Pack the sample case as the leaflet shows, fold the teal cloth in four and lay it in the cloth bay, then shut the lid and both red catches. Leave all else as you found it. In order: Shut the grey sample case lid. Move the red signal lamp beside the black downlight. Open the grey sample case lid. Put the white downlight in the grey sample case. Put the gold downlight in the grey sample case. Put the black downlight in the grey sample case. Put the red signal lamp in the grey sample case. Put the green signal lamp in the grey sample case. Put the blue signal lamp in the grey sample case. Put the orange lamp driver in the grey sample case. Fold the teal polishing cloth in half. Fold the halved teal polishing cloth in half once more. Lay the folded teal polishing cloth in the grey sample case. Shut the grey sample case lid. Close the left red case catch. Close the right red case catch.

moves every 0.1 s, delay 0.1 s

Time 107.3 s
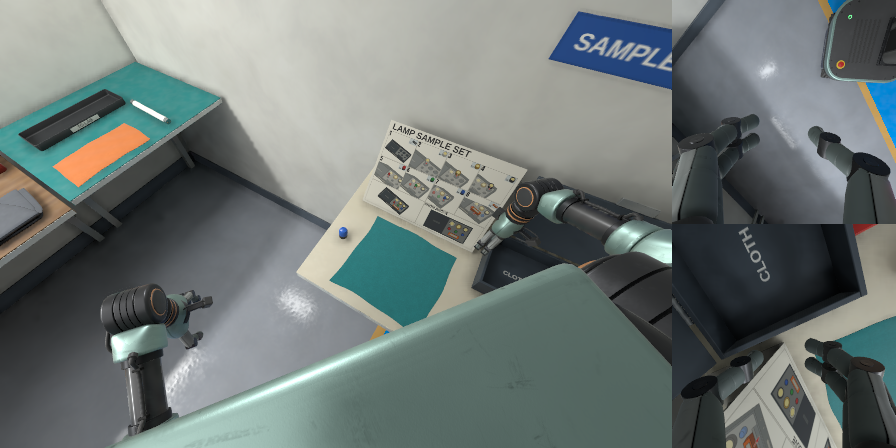C557 R618678348500600500419500441045t500468645i512531647m488531647e626583278 L415671289495599514534515407053t500536646i512465646m488465646e443630207 E480557

R481499503500502500500t500499500i500501500m500501500
R461499506500504500500
R451498507500505500500
R448498508500505500500t500499500i500501500
R448498508501505500500
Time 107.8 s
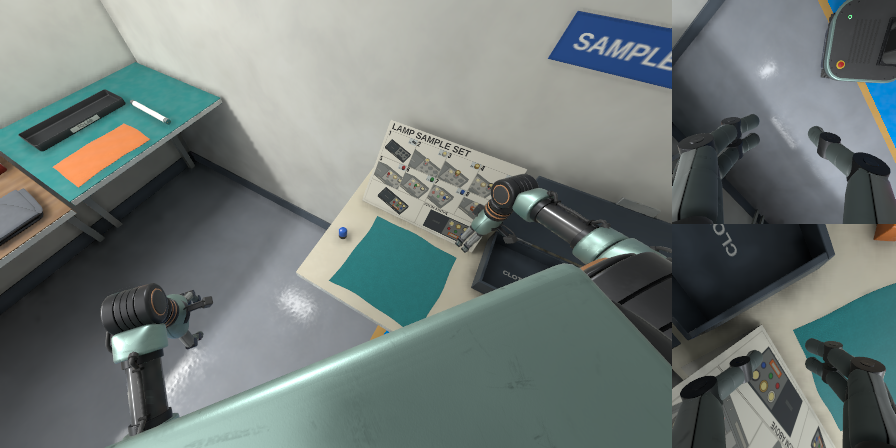C557 R602678351500600500416500445047t500467645i512531647m488532647e620593278 L414671289495599514534515407053t500536646i512465646m488465646e443630207 E480557

R448499508501505500500
R450499508500505500500
R448499508500505500500
R447499508500506500500
R448499508500505500500
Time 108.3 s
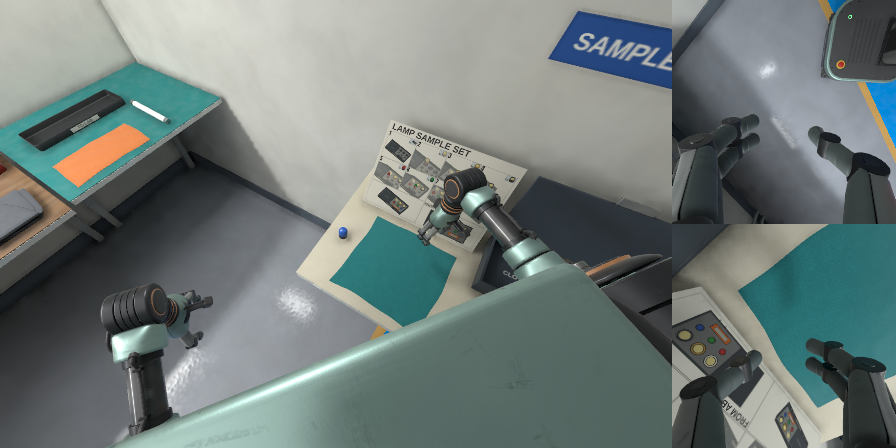C557 R574678356500600500411500454048t500467645i512532647m488532647e601612280 L415671289494599514534515407053t500536646i512465646m488465646e443630207 E480557

R448499508500505500500
R450499508500505500500
R450499508500505500500
R448499508500505500500
R449499508500506500500
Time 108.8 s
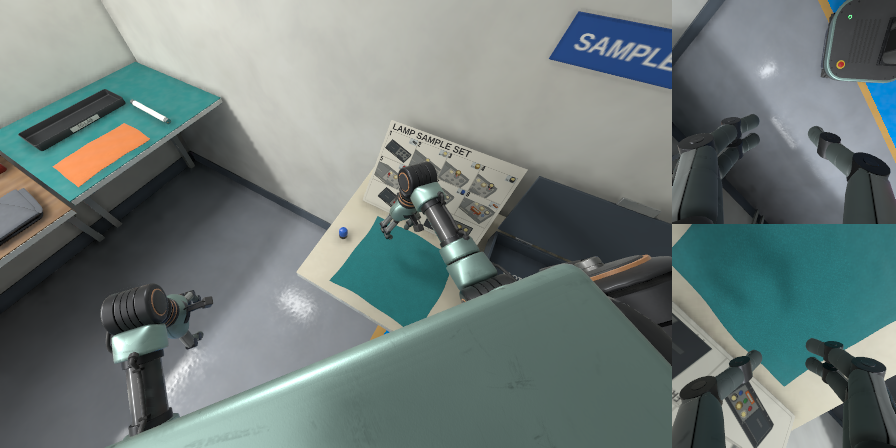C557 R547678361500600500407500462048t500467645i512532647m488532647e574623285 L415671289494599514534515407053t500536646i512465646m488465646e443630207 E480557

R449499508501506500500
R449499508501505500500
R448499508500505500500
R449501508500505500500
R453505508501505500500
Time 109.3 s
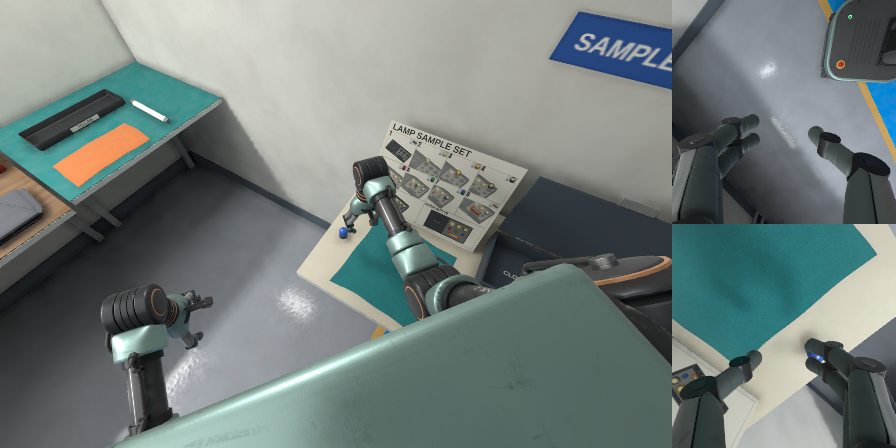C557 R519679366500600499404500472048t500467645i512532647m488532647e548623290 L415671289495599514534515407053t500536646i512465646m488465646e443630207 E480557

R467514505501504500500
R482521502
R494517500
L501499499
hold
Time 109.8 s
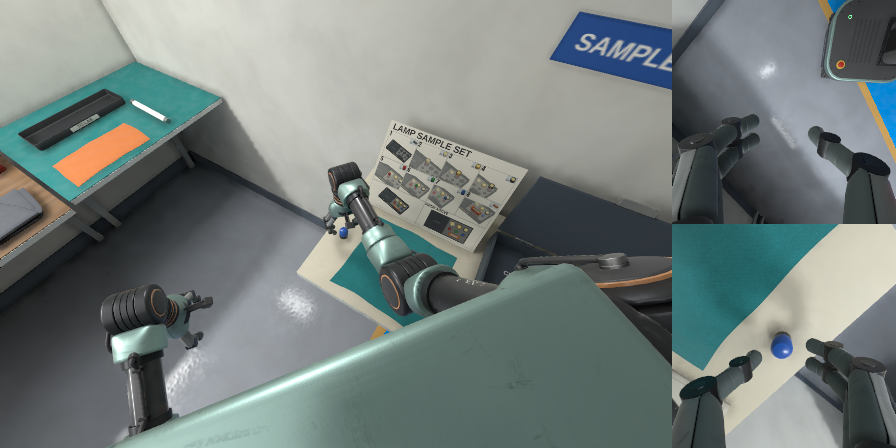C557 R507686368501600500403501476048t500467645i512532647m488532647e537619294 L415671289495599514534515407053t500536646i512465646m488465646e444630207 E480557

R501499499
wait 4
R501499499
hold
R501500500
hold
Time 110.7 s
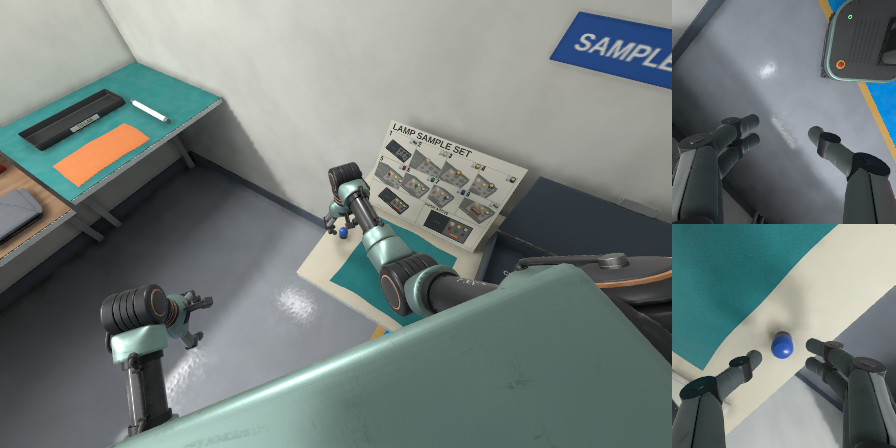C557 R507686368500600500403500476048t500467645i512532647m488532647e537619294 L415671289495599514534515407053t500536646i512465646m488465646e443630207 E480557

hold
R502506499500500501500
R503513498
R503514498
R502510499
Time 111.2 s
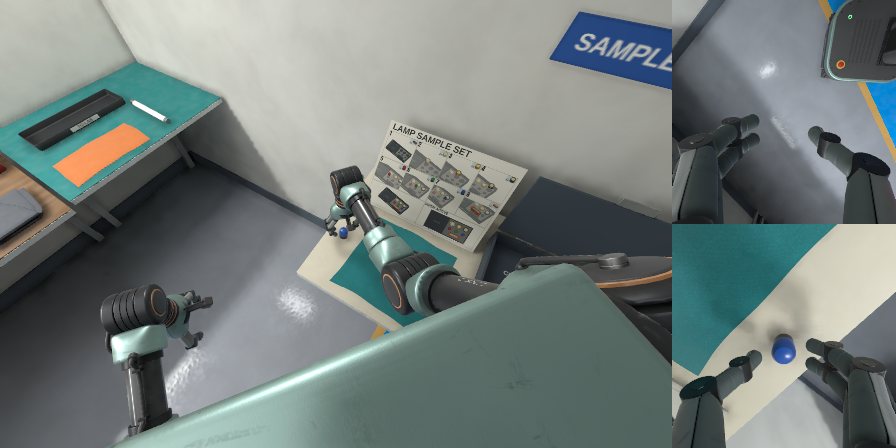C557 R508690368500600500403500476048t500467645i512532647m488532647e537619294 L415671289495599514534515407053t500536646i512465646m488465646e443630207 E480557

R501505500500500500500
hold
hold
R500499499
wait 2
Rt500504500i500496500m500495500
Rt500512500i500488500m500488500
Rm500488500
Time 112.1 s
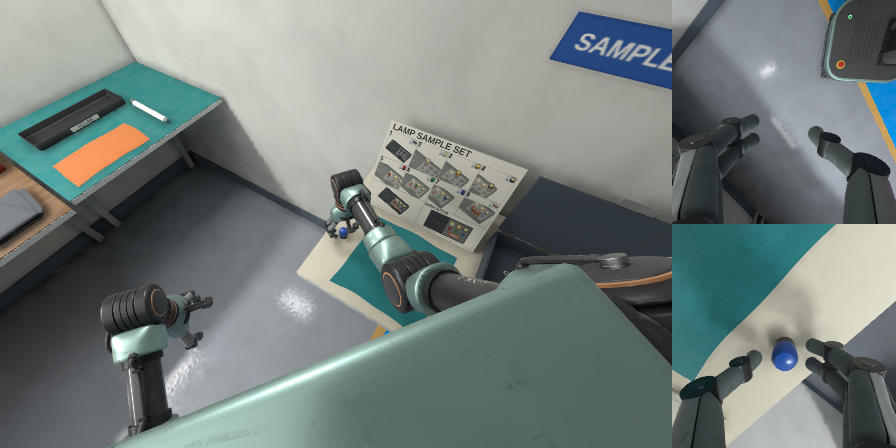C557 R508692368500600500403500476047t500467645i512531647m488531647e537619295 L415671289495599514534515407053t500536646i512465646m488465646e443630207 E480557

Rt500512500i500488500m500487500
Rt500502499i500498499m500498499
Rt500506498i500496499m500495498
Rt500511495i500493497m500491496
Rt500514495i500491497m500488496
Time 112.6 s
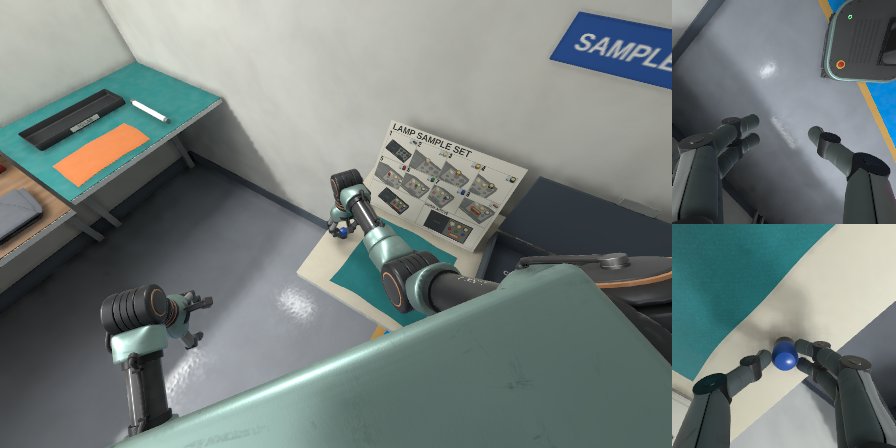C557 R508692368500600500403500476025t500478645i512519646m488521647e537619295 L415671289495599514534515407053t500536646i512465646m488465646e443630207 E480557

R501498499m500488496
R501492499t500510497i500493498m500489497
R501484499t500508498i500495499m500491498
R500478499
R500473499
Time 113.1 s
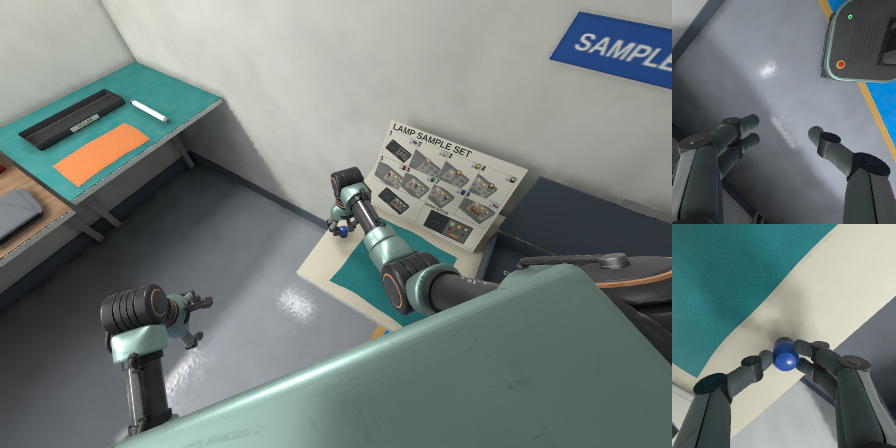C557 R508689368500600500403500476022t500480645i512518645m488520646e538619294 L415671289495599514534515407053t500536646i512465646m488465646e443630207 E480557

R500468499m500491497
R500466500
R500477500
R500490499
hold
